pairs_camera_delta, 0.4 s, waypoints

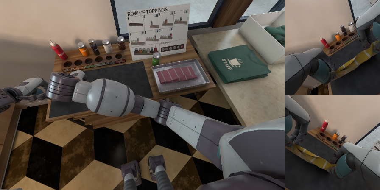R -316 -35 639, 0 41 91, -22 -89 41, 0, tips 22 50 152, 33 67 154, 8 68 153. L -498 0 620, -1 41 91, 22 89 -40, 0, tips 22 -52 152, 33 -69 154, 9 -68 153. Base. Camera 1420, 0 -44 -90

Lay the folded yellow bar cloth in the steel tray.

R: position x=+1 y=-82 z=-35 rotation rx=-1.4 ry=+0.1 rz=-0.1 thumb thumb_x=+2 thumb_y=+11 thumb_z=-5 index index_x=-1 index_y=-5 index_z=-2 middle middle_x=+0 middle_y=-6 middle_z=-3 | L: position x=+1 y=-81 z=-35 rotation rx=-1.8 ry=-0.1 rz=+0.0 thumb thumb_x=+1 thumb_y=-10 thumb_z=-4 index index_x=-1 index_y=+5 index_z=-2 middle middle_x=+0 middle_y=+5 middle_z=-2
